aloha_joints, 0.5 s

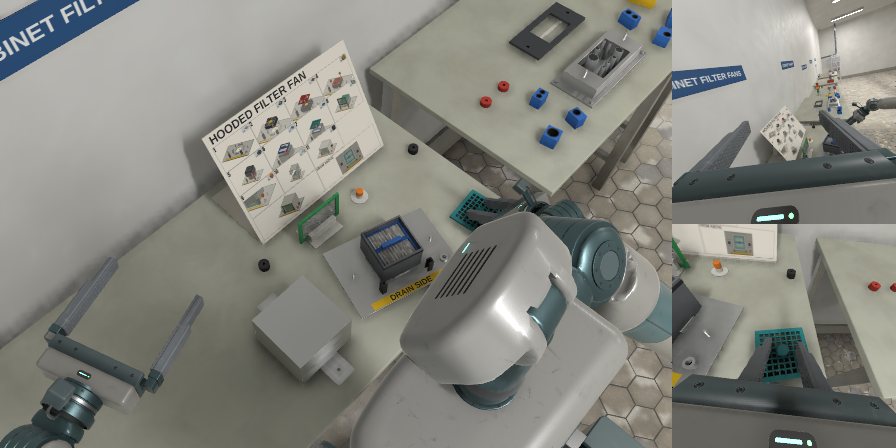R joints -43 27 31 116 -139 40 -3, 342 -570 30, 70 -12 -71, -17 -99 0, 45. L joints 14 45 2 137 -79 53 -28, 479 153 478, 37 -93 -7, -93 -36 -9, 128. Torso joints 923. Camera 16 247 1273, 37 -37 -85, -72 -70 -1
[0.252, 0.782, 0.042, 2.388, -1.387, 0.923, -0.492, 1.00, -0.745, 0.475, 0.533, 2.030, -2.422, 0.701, -0.047, 0.36, 0.923]

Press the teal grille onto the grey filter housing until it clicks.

[0.253, 0.782, 0.041, 2.387, -1.387, 0.923, -0.493, 1.00, -0.739, 0.477, 0.527, 2.023, -2.425, 0.699, -0.046, 0.04, 0.923]
